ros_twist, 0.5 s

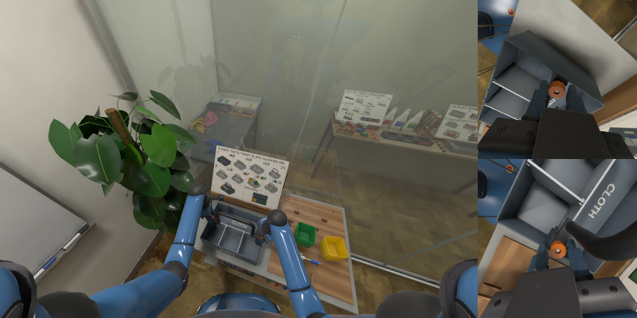R 402 -112 167, 6 17 -98, 91 39 13, 35. L 499 147 167, -7 -18 -98, 99 8 -8, 34. Base. Camera 112 0 994, 71 0 -71, 0 -100 0

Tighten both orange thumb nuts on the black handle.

right_twist: {linear: {x: 0.001, y: 0.000, z: 0.000}, angular: {x: -0.12, y: -0.36, z: 1.98}}
right_gripper: {position: 0.035}
left_twist: {linear: {x: 0.001, y: 0.000, z: 0.001}, angular: {x: 0.13, y: 0.36, z: 1.98}}
left_gripper: {position: 0.034}
cmd_vel: {linear: {x: 0.000, y: 0.000}, angular: {z: 0.000}}
